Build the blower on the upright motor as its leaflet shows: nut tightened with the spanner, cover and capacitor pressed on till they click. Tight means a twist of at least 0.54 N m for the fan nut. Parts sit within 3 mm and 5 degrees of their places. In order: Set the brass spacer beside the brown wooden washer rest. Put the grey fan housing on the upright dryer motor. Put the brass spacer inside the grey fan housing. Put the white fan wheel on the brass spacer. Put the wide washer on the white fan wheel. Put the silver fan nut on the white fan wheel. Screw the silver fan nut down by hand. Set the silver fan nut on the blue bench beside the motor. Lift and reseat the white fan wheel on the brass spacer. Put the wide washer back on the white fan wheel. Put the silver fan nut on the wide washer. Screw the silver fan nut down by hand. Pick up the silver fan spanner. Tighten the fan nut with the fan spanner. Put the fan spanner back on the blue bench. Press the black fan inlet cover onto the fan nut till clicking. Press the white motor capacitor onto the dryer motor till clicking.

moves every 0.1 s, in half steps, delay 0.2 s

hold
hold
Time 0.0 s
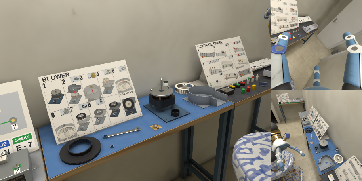C523 R649516459560539570579485440142t500418647i571541647m429541647e574511346

Re487506509
hold
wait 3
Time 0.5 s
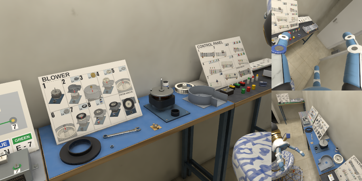C523 R649516459560539570579485440142t500418647i571541647m429541647e572512347

hold
B501501500
B508508500
B518519500
B528529500
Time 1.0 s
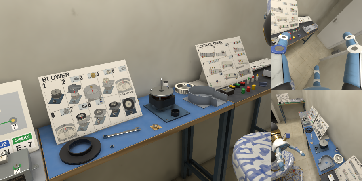C523 R648516459560539570579485440142t500418647i571541647m429541647e570512348

B535535500
B537537500
B536537500
B531532500
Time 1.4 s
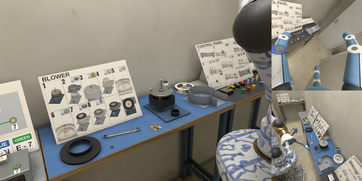C523 R629516469560539570579485440142t500418647i571541647m429541647e552512357

B523523500
B512512500
hold
hold
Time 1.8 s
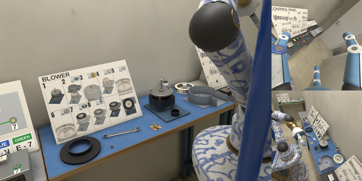C523 R616516475561539570579485440142t500418647i571541647m429541647e540512363

hold
hold
R502500501
R505504508498498499500
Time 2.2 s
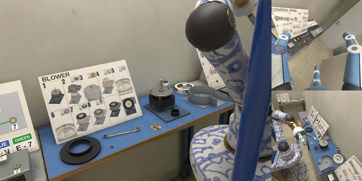C523 R616516475560539570579485440142t500418647i571541647m429541647e539512363

R506508520497494498500
R510514532495492497500e514480518
R516520543494488494500e518474528
R518528554494486494500e527466531
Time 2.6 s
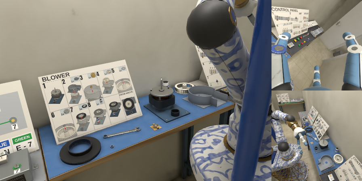C523 R618517479559539571580482443142t500418647i571541647m429541647e542509365

R522534559494482491500e540460534
R518542566491476487500e550456536
R508546566484470480500e561456534
R488540556476460471500e565462520
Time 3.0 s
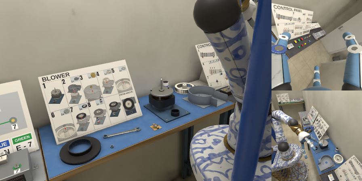C523 R621523490553540575585475453142t500418647i571541647m429541647e549501373

R464532541470450462500e563472502
R446524530465444454500e559478492
R435522525464440449500e559482490
R430524522464434444500e557484491
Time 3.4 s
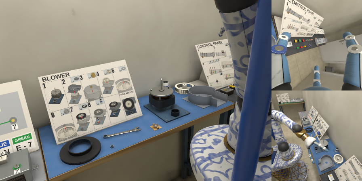C523 R615532502536545582583444494142t500418647i571541647m429541647e562494375

R426526517463430442500e559484497
R422528515466426438500e559484504
R418532514469420436500e557486510
R415534511473416434500e553488517
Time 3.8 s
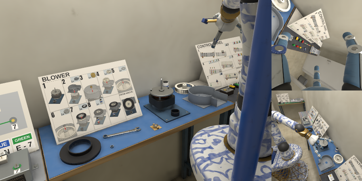C523 R598538505516555582539420546142t500418647i571541647m429541647e574491375

R413536507476414433500e549490524
R413538502480412433500e544490528
R414540498484410436500e538492533
R413542492487408438500
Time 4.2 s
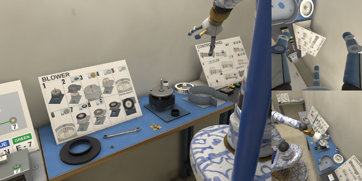C523 R581545507499565576472427562142t500418647i571541647m429541647e584489380

R415542489491408440500
R418542484494410442500
R422542482496412446500
R427540478499414450500
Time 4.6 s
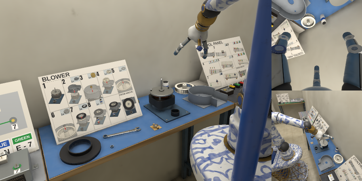C523 R559556503483576563408466517142t500418647i571541647m429541647e589488388

R432536476499416452500
R438534475502420456500
R444534477503426462500
R449530475501434468500
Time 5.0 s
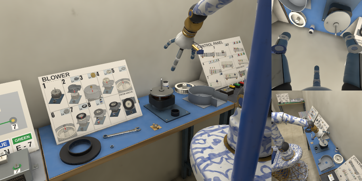C523 R544565498478584550410502457142t500418647i571541647m429541647e589487395

R456526477501440472500
R463522479502448475500
R471518482503456481500
R477516483502464485500
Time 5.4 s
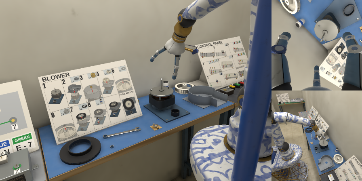C523 R534571493476588541441520422142t500418647i571541647m429541647e587488400

R482512487501474487500
R488506493501484491500
R495502497499492497500
hold
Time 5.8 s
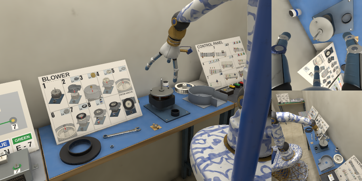C523 R530574490477590537461527412142t500418647i571541647m429541647e586488402

hold
R494500510t500502500i498499500m502499500
R487500520t500508500i493496500m507496500
R482500529497498498500t500512500i490494500m510494500
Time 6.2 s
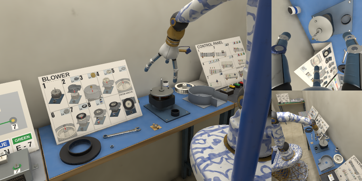C523 R530574490477590537462526411142t500418647i571541647m429541647e585488403

R479498534495498497500t500511500i491494500m510494500
R475498536492498497500t500508500i491495500m509495500
R475498536489498498500t500506500i491495500m509495500
R476500539488496497500t500505500i491495500m509495500
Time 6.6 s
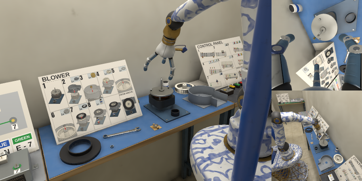C523 R525574497478592532464523410120t500432647i559534647m441534647e582490412

R476502539487496494500t500505500i491495500m509495500
R474504538485496493500t500507500i491495500m509495500
R475506536484496495500t500508500i490495500m510494500
R477510537484496495500t500508500i490495500m510494500
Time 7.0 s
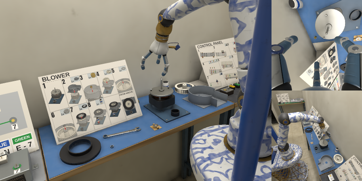C523 R520574504481595523467516407102t500438647i550529647m451529647e577495426

R476514534484496495500t500508500i490494500m510494500
R474518533486496496500t500508500i490494500m510494500
R476522530486496496500t500508500i490494500m511494500
R477528526486496496500t500509500i489493500m511494500
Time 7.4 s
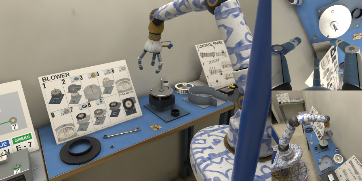C523 R514577512485598510470505405074t500449647i537521647m463521647e570504440

R479532522488496497500t500512500i489493500m511494500
R482532514491498499500t500512500i490494500m507496500
R485528509494498499500t500513499i494497499m505497499
R488526504496498500500t500513499i496498499m504498499
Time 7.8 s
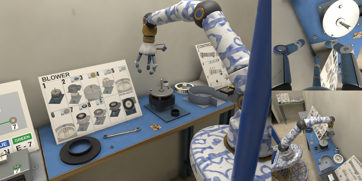C523 R510583516488599500473497404050t500460647i526515647m474515647e564515450

R486530503t500505499i493496498m507496498
R487530501498500499500t500514495i479488490m521487490
R487528499t500503500i500500501m500500501
R487528499t500508498i494496497m507496497
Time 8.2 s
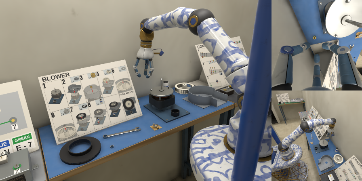C523 R507590517489599497473494404025t500474645i515509645m484509644e561520453

R487526499t500497503i511506505m489506505
R484528499t500498502
R484528499
R487528499m497502501
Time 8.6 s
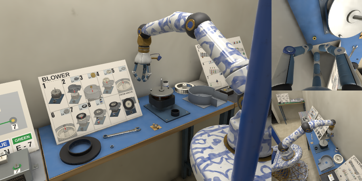C523 R504596517489599497473494404026t500477646i517510646m482510646e559523455

R488528500
R488530500i501501500
R488528500
R488528500
